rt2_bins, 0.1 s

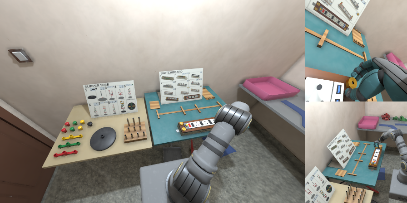R 406 -455 66, -1 0 -100, 84 -54 0, 27, tips 12 19 104, 20 59 105, 5 59 106. Base. Head -10 44. Camera 21 144 695, 71 -12 -69, -17 -98 0

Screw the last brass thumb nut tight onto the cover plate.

0 129 129 128 130 128 162 170 128 128 128 128 128 128 128 128 128 128 128 128 128 128
